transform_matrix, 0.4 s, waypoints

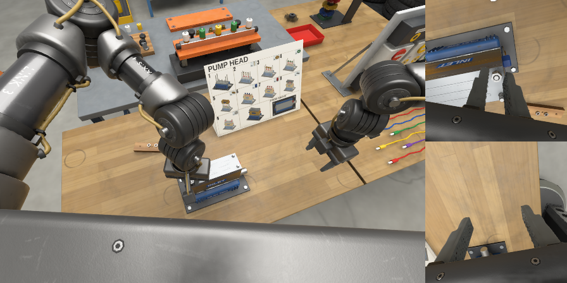R 398 -310 184, 0 1 -100, -92 -39 -1, 68. L 305 75 180, 0 0 -100, 4 100 0, 21. Base. Head 3 60. Camera 117 3 748, 50 2 -87, 5 -100 0
right matrix: 0.392 -0.920 0.004 0.398 -0.920 -0.392 0.008 -0.310 -0.006 -0.006 -1.000 0.184; gripper: 0.068
left matrix: -0.999 0.039 0.000 0.305 0.039 0.999 0.001 0.075 0.000 0.001 -1.000 0.180; gripper: 0.021
base: 0.000 0.000 0.000
head: 0.050 1.051

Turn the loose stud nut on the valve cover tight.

right matrix: 0.392 -0.920 0.004 0.398 -0.920 -0.392 0.007 -0.310 -0.005 -0.006 -1.000 0.184
left matrix: -0.618 -0.786 -0.001 0.305 -0.786 0.618 0.001 0.076 0.000 0.002 -1.000 0.180
